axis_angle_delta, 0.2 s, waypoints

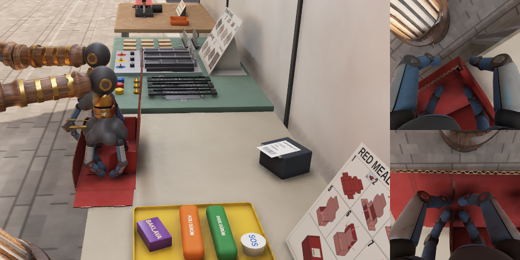R 519 -127 15, 0 0 -100, 73 69 0, 29, tips 0 -24 173, 24 -1 174, 0 25 174, -25 -2 174. L 477 90 33, -6 5 -100, -14 99 5, 97, tips 0 59 179, 59 0 179, 0 -57 178, -54 -8 178. Base. Camera 585 -1379 705, 14 90 -41, 99 -14 3

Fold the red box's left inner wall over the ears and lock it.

right position: -0.3 -0.2 -2.1; rotation: -0.07 -0.06 -1.00 0.6; gripper: 4.4; thumb: 0.0 -0.7 0.4; index: 0.4 0.1 0.3; middle: 0.0 0.4 0.3; ring: -0.4 0.2 0.3
left position: 0.1 2.2 0.1; rotation: 0.59 0.75 0.29 1.1; gripper: 10.0; thumb: 0.0 -0.1 0.0; index: 0.1 0.0 0.0; middle: 0.0 -0.3 0.0; ring: -1.0 0.9 0.1
base: 0.0 0.0 0.0
